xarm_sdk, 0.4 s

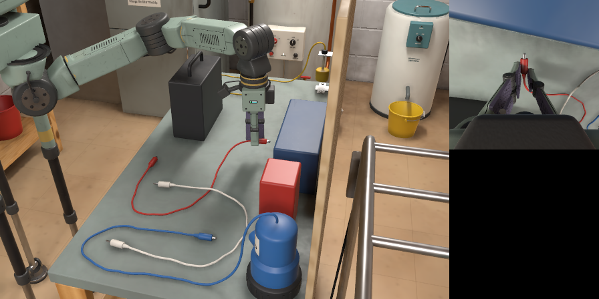R 826 15 65, 3 0 -100, 18 -98 0, 12. Base. Camera 1033 -943 694, -24 79 -56, 96 27 -2
arm.set_servo_cartesian([826.0, 15.5, 64.6, 179.8, -1.5, 10.6])
arm.set_gripper_position(84)
base.move(0.0, 0.0, 0.0)

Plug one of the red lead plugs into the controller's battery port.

arm.set_servo_cartesian([836.0, 23.8, 62.9, 180.2, -1.5, 0.2])
arm.set_gripper_position(0)
base.move(0.0, 0.1, 0.0)
